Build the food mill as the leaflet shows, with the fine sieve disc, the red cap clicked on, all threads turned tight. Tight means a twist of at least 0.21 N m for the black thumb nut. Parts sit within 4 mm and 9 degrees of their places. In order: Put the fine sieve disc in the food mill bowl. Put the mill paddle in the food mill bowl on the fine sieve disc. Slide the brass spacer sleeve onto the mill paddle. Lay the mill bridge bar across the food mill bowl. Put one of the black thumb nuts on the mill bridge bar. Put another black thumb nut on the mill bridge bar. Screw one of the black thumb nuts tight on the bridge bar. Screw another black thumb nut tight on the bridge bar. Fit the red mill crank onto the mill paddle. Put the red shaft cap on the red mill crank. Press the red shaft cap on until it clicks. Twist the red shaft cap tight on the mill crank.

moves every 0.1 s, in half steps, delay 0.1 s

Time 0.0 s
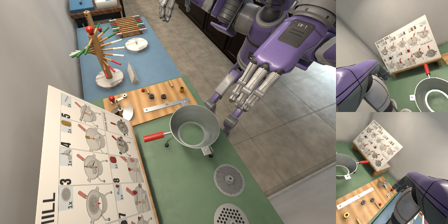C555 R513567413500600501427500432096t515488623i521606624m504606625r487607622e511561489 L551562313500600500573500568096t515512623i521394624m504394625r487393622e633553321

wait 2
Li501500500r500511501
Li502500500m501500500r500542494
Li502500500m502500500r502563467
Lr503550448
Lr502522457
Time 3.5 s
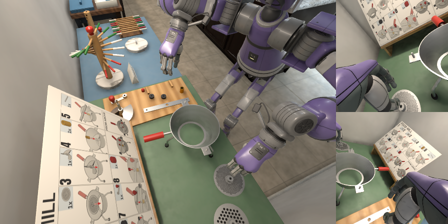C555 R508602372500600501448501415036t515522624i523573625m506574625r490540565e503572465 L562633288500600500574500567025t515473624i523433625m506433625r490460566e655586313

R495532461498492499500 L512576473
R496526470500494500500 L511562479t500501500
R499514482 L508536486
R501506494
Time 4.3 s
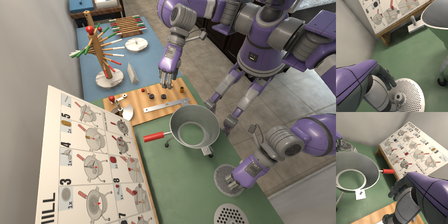C555 R507609364500600500453500412040t515519625i524574625m506574625r490540566e502574458 L565649282500600500574500567031t515476624i523431626m507430625r490460566e657592314

L499526502
L497534501
L498530499
L500520500
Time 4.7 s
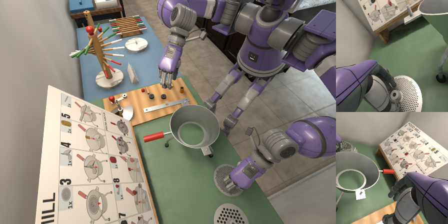C555 R507609364500600500453500412040t515519625i524574625m506574625r490540566e502574458 L565655282500600500574499567031t515476624i523431626m507430625r490460566e656594314

hold
hold
Li500501500m500501500
Lt500495500i500506500m500505500
hold
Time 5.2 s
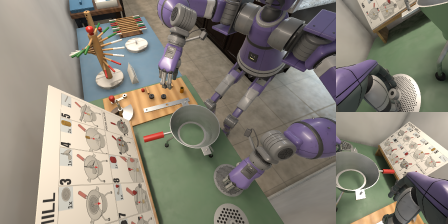C555 R507609364500600500453500412040t515519625i524574625m506574625r490540566e502574458 L565656282500600500574500567030t515476624i523431626m507431625r490460566e656595314

Lt500495500i500506500m500505500
Lt500496500i500506500m500505500
Lt500496500i500506500m500505500
Lt500496500i500506500m500505500
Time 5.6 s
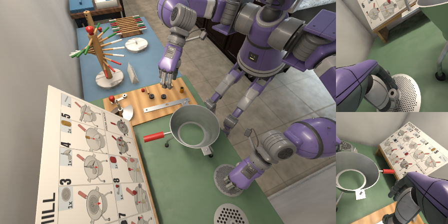C555 R507609364500600500453500412040t515519625i524574625m506574625r490540566e502574458 L565656282500600500574500567017t515470624i524439626m507437626r490460566e656595314

Lt500497499i500502499m499501499
Lt501492498i499503498m499502498r500500498
Lt501488496i499504497m499504497r500500497
Li499505498m500505498r500500497
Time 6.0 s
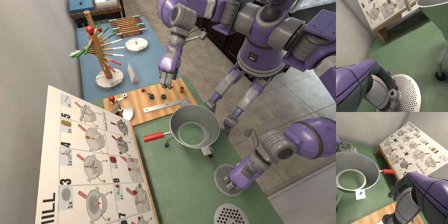C555 R507609364500600500453500412040t515519625i524574625m506574625r490540566e502574458 L565656282500600500574500567015t515469624i524441625m506438625r490460565e656595314

L500482500t501489497i499507498m500506498r500500497
L500456500r500500497e507478499
L500428500r500500497e503468497
L499408502i499506498r500500497e507464499
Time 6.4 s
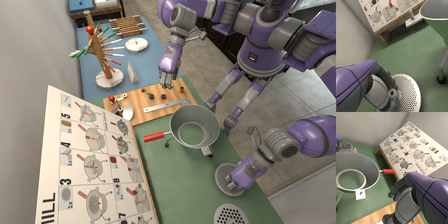C555 R507609364500600500453500412040t515519625i524574625m506574625r490540566e502575458 L565650282500600500574500567014t515469624i524441625m506439625r490460561e656593314

L500398500
L500398500m500505498r500499497
L497396501
L497398503
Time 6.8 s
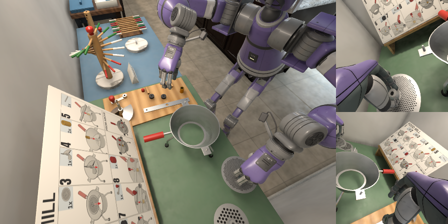C555 R507609364500600500453500412040t515519625i524574625m506574625r490540566e502575458 L565628282500600500574500567014t515469624i524441625m506439625r490459558e657586313

L482418521500498500500r500499499
L459446548500496500500e462470497
L443474567500496500500
L437490575500496500500r500499499
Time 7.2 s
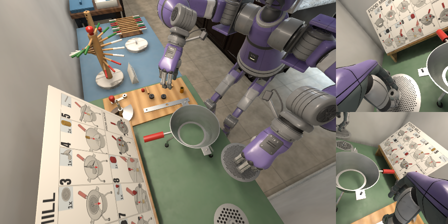C555 R507609364500600500453500412040t515519625i524574625m506574625r490540566e502575458 L559613289500600500573500568014t515469624i524441625m506439625r490458556e652580313

L435500579500496500500
L435502579500496500500
L435500579500496500500e430486506
L435500579500496500500e425482513
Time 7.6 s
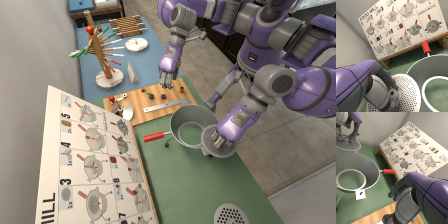C555 R507609364500600500453500412040t515519625i524574625m506574625r490540566e502575458 L545613306500600500571500570014t515469624i524441625m506439625r490457555e639578313

L437502575500496500500
L441508570500496500500
L455520552500496500500
L477532527
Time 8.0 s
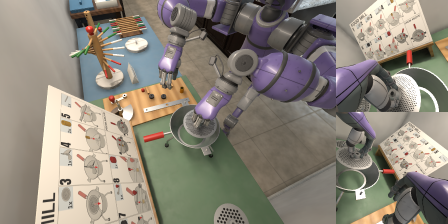C555 R507609364500600500453500412040t515519625i524574625m506574625r490540566e502574458 L532614322500600500569500573014t515469624i524441625m506439625r490457555e622576317

L493530510502500501500
L499514502
hold
hold
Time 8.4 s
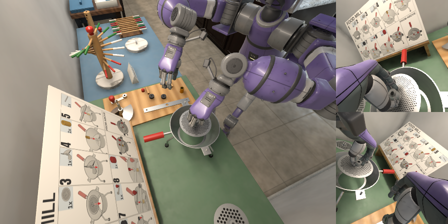C555 R507609364500600500453500412040t515519625i524574625m506574625r490540566e502574458 L530619324500600500568500573014t515469624i524441625m506439625r490457555e619578318

L500500500
L500508500498500499500
L499518502497500497500
L498534504e496510500
L499544502e498516499
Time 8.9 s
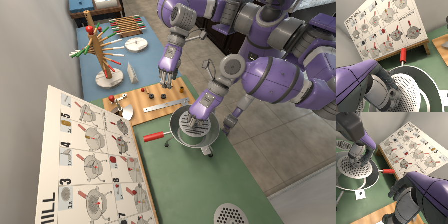C555 R507609364500600500453500412040t515519625i524574625m506574625r490540566e502574458 L530621325501600499568500573014t515469624i524441625m506439625r490457555e618579318

L500550500e498522499
L501550498e503522499
L502556501e503526499
L500554500e500526500
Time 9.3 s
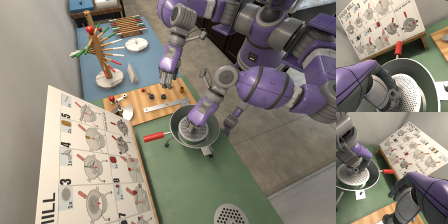C555 R507609364500600500453500412040t515519625i524574625m506574625r490540566e502574458 L530632325502600499568499573014t515469624i524441625m506439625r490457555e618583318

L500548500e500524500
L500538500
L500520500
hold
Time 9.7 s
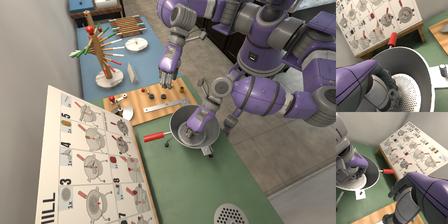C555 R507609364500600500453500412040t515519625i524574625m506574625r490540566e502574458 L530642325502600499568499573014t515469624i524441625m506439625r490457555e618589318

hold
R470504498500514500500t500504500i500498500m500497500 Lt501491498i499505499m500503499
R441510496500528500500t500507500i500495500m500495500 Lt500497500i500501500m500501500
R418516493500540500500m500495500 Lt500501500i500499500m500499500
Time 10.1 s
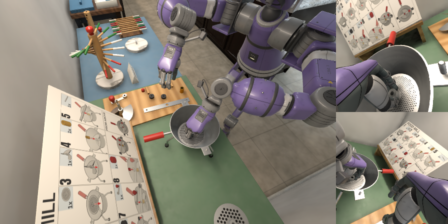C555 R505609364500600500449500414038t515520625i524573625m506574625r490540566e502574458 L530643325501600499568500573014t515469624i524441625m506439625r490457555e618589318

R407518492500548500500t500505500i500495500m500495500 L500498500t500501500m500499500
R400518493500552500500t500504499i500499500m500498499 L500476500t500502500i500498500m500498500
R397518492499552502500t501516495i499493498m500492497r500501498 L500448500t500502500i500498500m500498500
R397518492499552502500t500503500i500499500m500498500r500501500 L502426496t500504500i500494500m500496500r500501502
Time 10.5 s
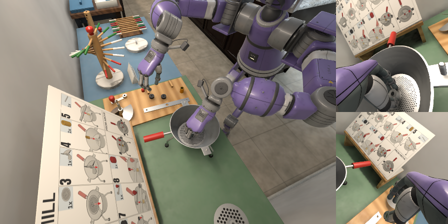C555 R485613362501600500423501436025t515527624i524568625m506568625r490540566e503576453 L530641325502600499568499573018t515471625i524440626m506437625r490457555e618588318

R398518493499552502500t501509498i500495499m500495499r500500499 L506418492500502500500t500502500i500494500r500501505e512456497
R403518492499548502500t500492502i501502501m500502501r500500501 L512432477500518500500r500502507
R407516492501546503500i500501501m500502501 L521448463500538500500i499498500m500499500r500502506
R424514493501538503500i500502501r500500501 L528464451502548501500r500501505
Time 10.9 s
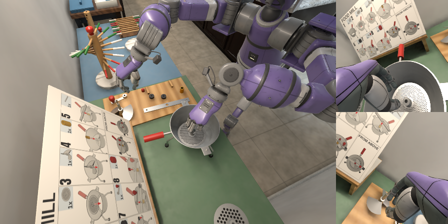C555 R463617361501600500405501469013t516536623i523564625m506563624r490540565e504577442 L531625323501600499572500569025t515474625i524433626m506433625r490459560e621580317

R448510495499528502500 L531474448503550499500
R470504498499516502500 L532476446500550500500r500500502
L531474444500550500500
L531474444500552500500r500500501
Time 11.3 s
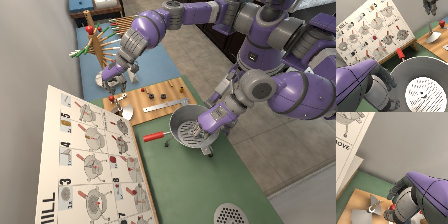C555 R451619360501600500400501490023t515528624i523566626m506566625r490540566e508578431 L537618311501600499592499538026t515473625i523433626m506433625r490460565e634580314

L533474445502552501500
L532476446500550500500
L530476446500550500500
L526480455500544500500
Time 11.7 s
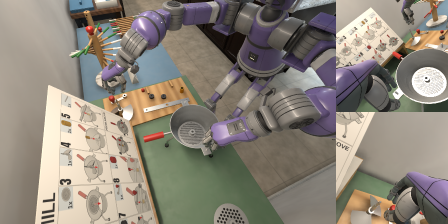C555 R451619360500600500400500490023t515528624i523566626m506566625r490540566e508577431 L544612299500600500600500501026t515473625i523433626m506433625r490460566e638582313

L521484463500536500500
L511490481500520500500
L503496493
hold
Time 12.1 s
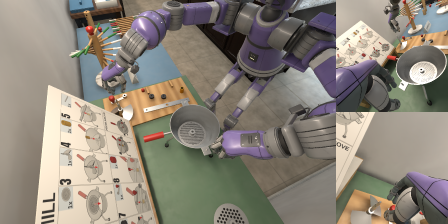C555 R451619360500600500400500490023t515528624i523566626m506566625r490540566e508577431 L549609291500600501597500475026t515473625i523433626m506433625r490460566e634581314

L500500500498500499500
hold
B504505496
B510513491
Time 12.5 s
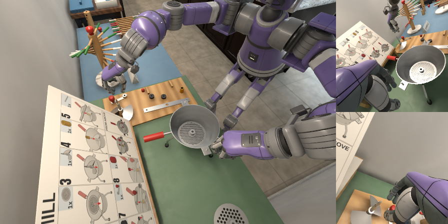C555 R451619360500600500400500490023t515528624i523566626m506566625r490540566e508577431 L549609291500600500597500475026t515473625i523433626m506433625r490460566e634581314

R500502496 L500504496 B515521486
B518525483
B518525483
B514519487
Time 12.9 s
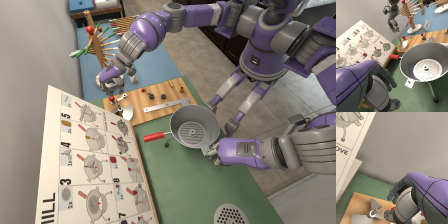C555 R449619357500600500400500494023t515528624i523566626m506566625r490540566e509578426 L544609285500600500596500471026t515473625i523433626m506433625r490460566e630581304

B507510493
hold
hold
hold
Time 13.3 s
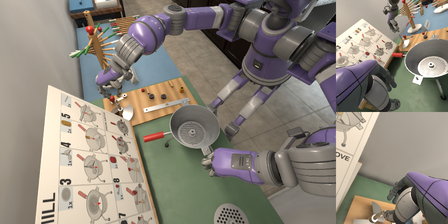C555 R448619355500600500400500497023t515528624i523566626m506566625r490540566e509577422 L541609280500600500595500469026t515473625i523433626m506433625r490460566e628581297

hold
hold
hold
R500504500
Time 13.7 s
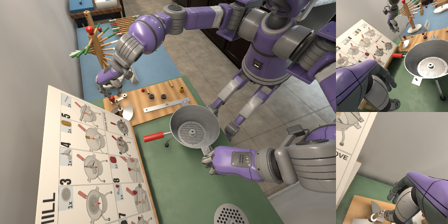C555 R448619355500600500400500497023t515528624i523566626m506566625r490540566e509577423 L541609280500600500595500469026t515473625i523433626m506433625r490460566e628581297

R500526500
R500550500
R500566500
R501572498
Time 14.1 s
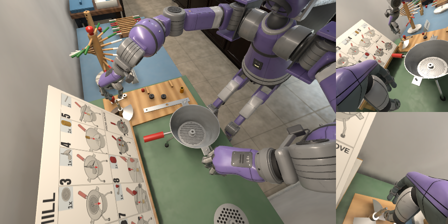C555 R448625355500600500400500497023t515528624i523566626m506566625r490540566e509580423 L541609280500600500595500469026t515473625i523433626m506433625r490460566e628581297

R503562499
R500546500
R500524500
hold
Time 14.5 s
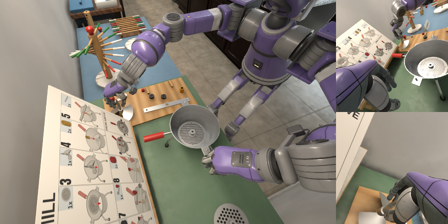C555 R448637355500600500400500497023t515528624i523566626m506566625r490540566e509586423 L541609280500600500595500469026t515473625i523433626m506433625r490460566e628581297

hold
hold
Rt500505500i500495500m500495500
hold
Ri500494500m500495500
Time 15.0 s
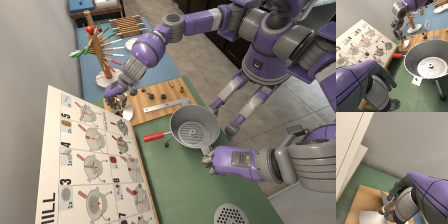C555 R448638355500600500400500497018t515530624i524563626m506563625r490540566e509587423 L541609280500600500595500469026t515473625i523433626m506433625r490460566e628581297

Rt500504500i500494500m500495500
Ri500494500m500495500
Rt499504500i500494500m500495500
Rt499504500i500494500m500495500
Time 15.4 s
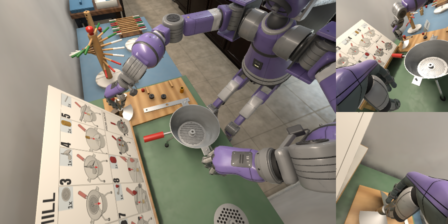C555 R448638355500600500400500497007t516535624i524556626m506557626r490540566e509587423 L541609280500600500595500469026t515473625i523433626m506433625r490460566e628581297

Rt500501499i500498499m500499499
Rt501506498i499497498m500497498r500500499
Rt501512496i499496497m500495497r500500497
R500484500t501513496i499495498
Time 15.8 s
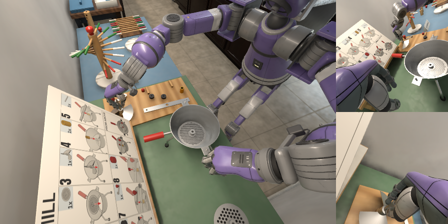C555 R448639355500600500400500497004t515535624i524554625m506556625r490540565e509587423 L541609280500600500595500469026t515473625i523433626m506433625r490460566e628581297

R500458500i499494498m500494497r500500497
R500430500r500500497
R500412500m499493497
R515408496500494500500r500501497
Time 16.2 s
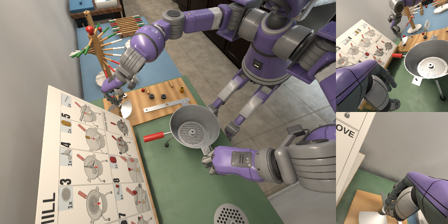C555 R448628355500600500400500497003t515537624i524553625m507556625r490541561e509583423 L541609280500600500595500469026t515473625i523433626m506433625r490460566e628581297

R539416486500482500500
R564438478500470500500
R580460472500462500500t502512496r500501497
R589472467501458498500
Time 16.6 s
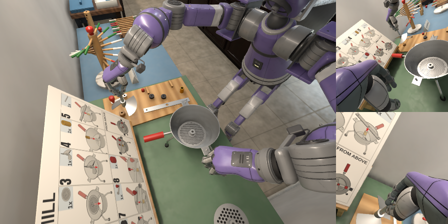C555 R458612351499600500402499480000t516542622i524551624m506552624r490542558e509575426 L541609280500600500595500469026t515473625i523433626m506433625r490460566e628581297

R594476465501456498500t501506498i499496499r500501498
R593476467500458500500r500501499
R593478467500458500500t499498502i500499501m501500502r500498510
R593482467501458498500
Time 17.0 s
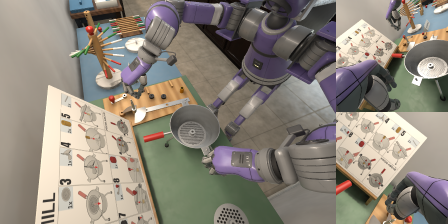C555 R479606344499600500413499450000t516543622i524551625m506551623r490543556e508572430 L541609280500600500595500469026t515473625i523433626m506433625r490460566e628581297

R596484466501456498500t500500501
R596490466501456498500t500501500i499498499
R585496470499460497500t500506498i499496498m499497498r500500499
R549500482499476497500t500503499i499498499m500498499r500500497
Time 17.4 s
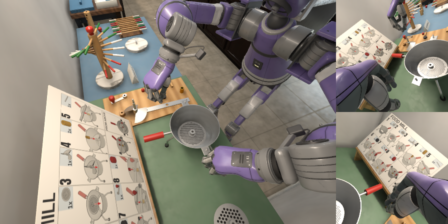C555 R500603336499600500434500424000t515541624i524550625m507551625r490540566e508571429 L541609280500600500595500469026t515473625i523433626m506433625r490460566e628581297

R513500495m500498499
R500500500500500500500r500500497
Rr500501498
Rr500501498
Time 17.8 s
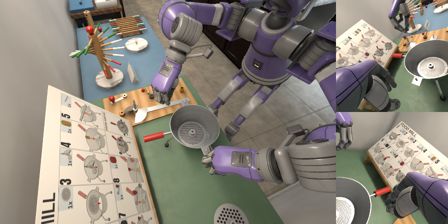C555 R503603335500600500440500420000t515541624i523550625m506550625r490541562e509571428 L541609280500600500595500469026t515473625i523433626m506433625r490460566e628581297

R491504505500510500500t500502500i500499500m499500500
R474514515500530500500t500496500i500505500m500506500r500499502
R462520523499546502500t500490500i501512500m500513500r500499504
R456524525497552501500t500487501i501514501m500514501r500499505
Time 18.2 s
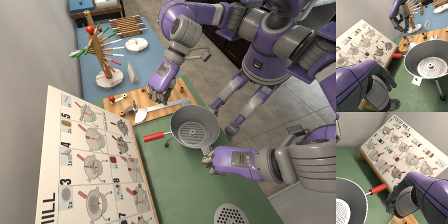C555 R500605337499600500428500430000t515540624i523553625m506554625r490541562e509572428 L541609280500600500595500469026t515473625i523433626m506433625r490460566e628581297

R456522525497554501500t500490500i500511500
R456524526499554502500t500495500m500504500
R456524525499554502500
R456524525499552502500
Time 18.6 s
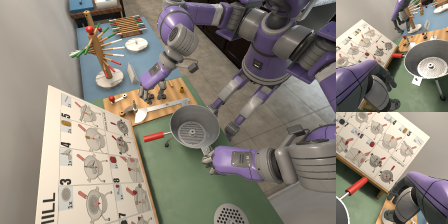C555 R490610343498600499407498465022t515528624i524566625m506565625r490540566e509572428 L541609280500600500595500469026t515473625i523433626m506433625r490460566e628581297

R458522525499552502500
R458524527499554502500
R456524525499554502500
R456522525499552502500
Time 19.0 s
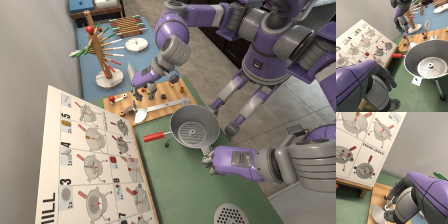C555 R481615348497600499400497505023t515528624i524566625m506566625r490540566e509574424 L541609280500600500595500469026t515473625i523433626m506433625r490460566e628581297

R456524525499552502500
R456524525499552502500
R459522524499550502500
R462520523499546502500
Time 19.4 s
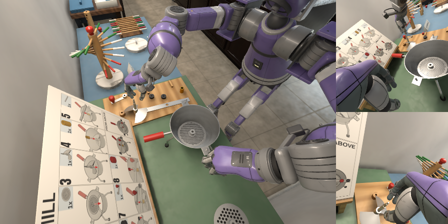C555 R471621354496600499410496543023t515528624i524566625m506566625r490540566e511577418 L541609280500600500595500469026t515473625i523433626m506433625r490460566e628581297

R470516518499536502500
R488508508501518503500
hold
hold
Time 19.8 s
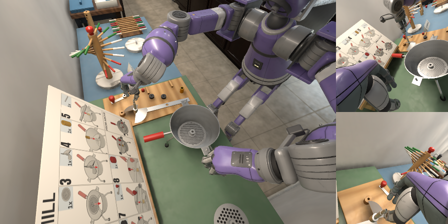C555 R466623357495600500422495562023t515528624i524566625m506566625r490540566e514579413 L541609280500600500595500469026t515473625i523433626m506433625r490460566e628581297

hold
R498522499
R498546499
R497558501
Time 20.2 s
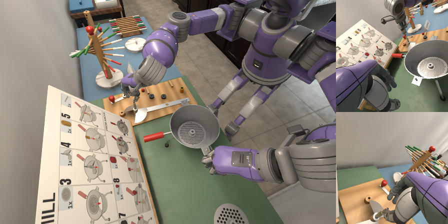C555 R466627357494600501422495562023t515528624i524566625m506566625r490540566e514580412 L541609280500600500595500469026t515473625i523433626m506433625r490460566e628581297

R497562501
R498552499
R501538498
R500520500
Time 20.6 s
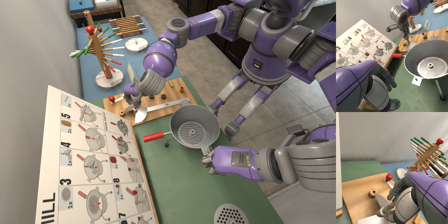C555 R466638357494600501422495562023t515528624i524566625m506566625r490540566e513586412 L541609280500600500595500469026t515473625i523433626m506433625r490460566e628581297

hold
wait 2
Rt500505500i500495500m500496500
hold
Rt500505500i500495500m500495500
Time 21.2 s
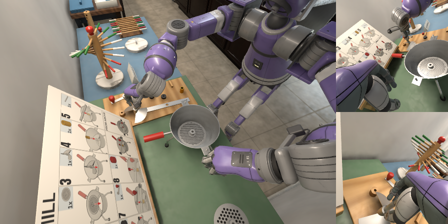C555 R466640357494600501421495562021t515529624i524565625m506565625r490540566e514588412 L541609280500600500595500469026t515473625i523433626m506433625r490460566e628581297

Rt500504500i500495500m500495500
Rt500504500i500495500m500495500
Rt500504500i500495500m500495500
Rt500504500i500494500m500495500
